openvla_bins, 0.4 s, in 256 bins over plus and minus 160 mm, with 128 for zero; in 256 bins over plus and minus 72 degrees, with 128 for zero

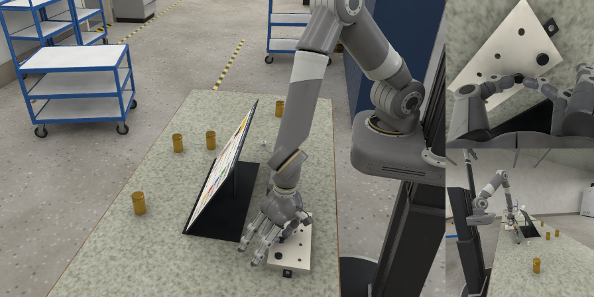R 166 263 1117, 1 85 53, -84 30 -45, 14, tips 0 -22 158, 30 113 166, 0 16 160, -30 113 166. Base. Camera 854, -2 -84 -54

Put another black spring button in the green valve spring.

136 123 123 128 128 128 0 128 129 127 128 123 131 128 128 128 128 121 132 128 128 128
